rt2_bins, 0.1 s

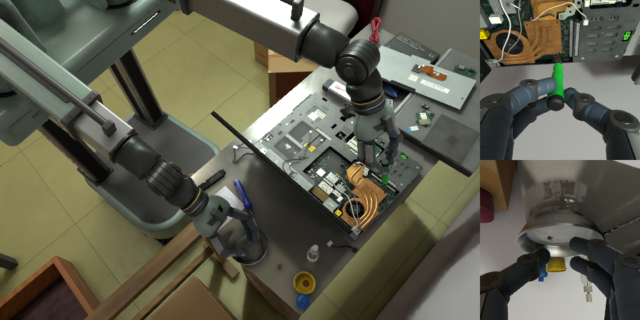R 681 -124 37, 70 10 -71, -15 99 -1, 20, tips 0 -19 146, 12 18 147, -12 18 147. L 834 176 134, 50 -8 -86, 25 97 6, 6, tips 0 11 145, 12 -11 146, -12 -14 146. Camera 864 -259 828, -36 32 -87, 78 62 -10

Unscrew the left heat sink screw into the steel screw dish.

0 128 128 128 128 128 128 215 128 128 128 128 128 128 128 128 128 128 127 128 117 129 171 255 128 128 128 128 128 128 128 128 128
